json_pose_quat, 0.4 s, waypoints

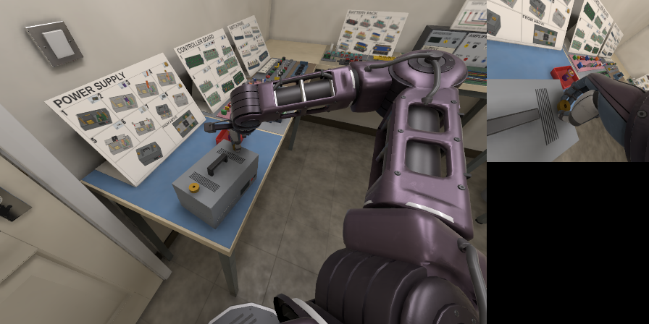R 483 -237 129, 0 1 -100, 93 -37 -1, 17, tips 12 24 104, 20 53 105, 5 54 105, -8 35 48, -18 35 43. Base. Head -31 46. Camera 120 -45 482, 60 -36 -72, -51 -86 0
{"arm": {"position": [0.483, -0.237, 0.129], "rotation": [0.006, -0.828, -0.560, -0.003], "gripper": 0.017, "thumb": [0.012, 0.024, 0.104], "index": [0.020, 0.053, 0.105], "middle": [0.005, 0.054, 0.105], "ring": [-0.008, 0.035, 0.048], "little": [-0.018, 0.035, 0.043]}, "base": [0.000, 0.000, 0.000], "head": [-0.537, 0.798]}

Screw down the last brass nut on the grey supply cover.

{"arm": {"position": [0.483, -0.238, 0.130], "rotation": [0.002, -0.962, -0.272, -0.002], "gripper": 0.002, "thumb": [0.015, 0.036, 0.100], "index": [0.019, 0.046, 0.103], "middle": [0.005, 0.047, 0.102], "ring": [-0.009, 0.035, 0.047], "little": [-0.018, 0.034, 0.044]}, "base": [0.000, 0.000, 0.001]}
